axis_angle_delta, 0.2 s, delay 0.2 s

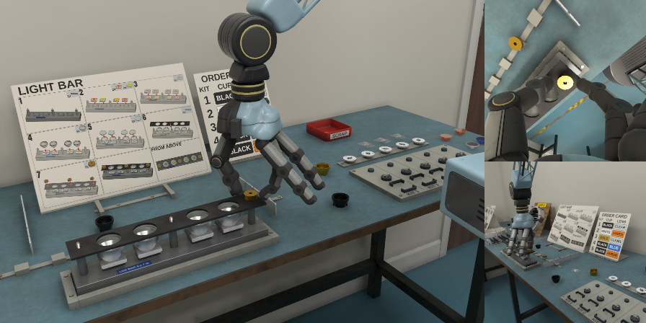R 484 400 910, 0 1 -100, -66 -75 -1, 36, tips 0 -31 176, 30 124 157, 0 28 178, -30 125 157. Base. Camera -289 663 1308, 88 -28 -39, -32 -95 -4

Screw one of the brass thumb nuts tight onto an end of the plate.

position: 0.1 0.0 -0.1; rotation: 0.00 0.00 1.00 6.5; gripper: 3.6; thumb: 0.0 0.0 0.0; index: 0.0 0.0 0.0; middle: 0.0 0.0 -0.1; ring: 0.0 0.0 0.0
base: 0.0 0.0 0.0
